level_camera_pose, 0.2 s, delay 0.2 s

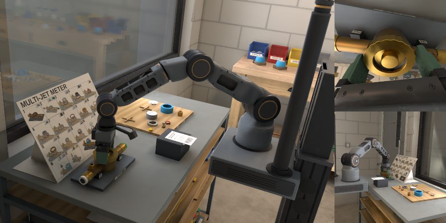R -165 619 1043, 0 100 0, -5 0 -100, 94. Base. Camera 694, 4 38 92, 100 -10 0
R459655511500600500495500400094 B500500500

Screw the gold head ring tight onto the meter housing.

R459655511500600500495500400085
